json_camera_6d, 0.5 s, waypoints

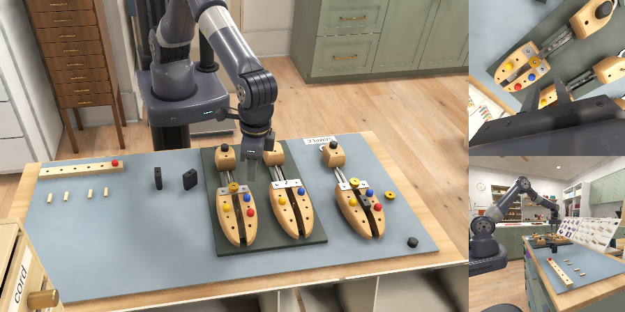R 44 36 961, -1 76 65, 16 -64 75, 31. Base. Camera 766, 1 -77 -64
{"arm": {"position": [0.044, 0.036, 0.961], "rotation": [-0.986, -0.112, 0.121, 0.165, -0.636, 0.754], "gripper": 0.031}, "base": [0.000, 0.000, 0.000]}

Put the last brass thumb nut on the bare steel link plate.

{"arm": {"position": [0.045, 0.035, 0.961], "rotation": [-0.986, -0.114, 0.119, 0.165, -0.635, 0.755], "gripper": 0.031}, "base": [0.022, 0.128, 0.002]}
